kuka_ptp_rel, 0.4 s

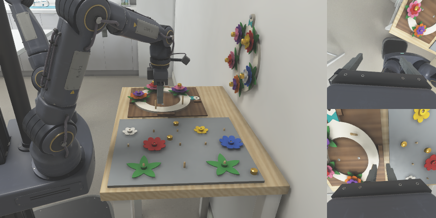R joints -26 24 0 96 -19 70 52, 428 -88 74, 0 0 -100, -31 -95 0, 26. L joints -17 -11 -2 91 -20 104 10, 299 278 251, 0 0 -100, 0 -100 0, 110. Torso joints 401. Base. Camera 127 -875 473, 33 82 -47, 93 -37 1

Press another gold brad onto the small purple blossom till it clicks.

R: PTP_REL {A1 8.15, A2 -1.84, A3 -3.01, A4 0.22, A5 -0.50, A6 -1.98, A7 -10.74}
R: GRIP(26.9)
